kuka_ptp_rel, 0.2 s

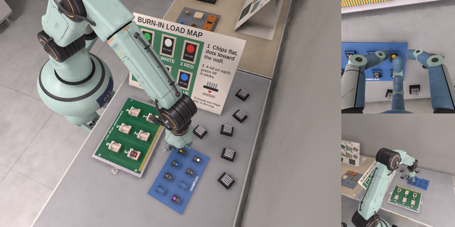R joints 22 29 97 6 46 -74, 470 -188 49, 1 1 -100, 66 75 2, 23, tips 0 -25 147, 21 12 147, 8 -4 131. Torso joints 253. Camera 548 -448 790, -18 44 -88, 95 31 -4

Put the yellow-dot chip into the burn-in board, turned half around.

PTP_REL {A1 0.31, A2 2.91, A3 -5.20, A4 -0.47, A5 3.06, A6 0.75}
GRIP(22.7)
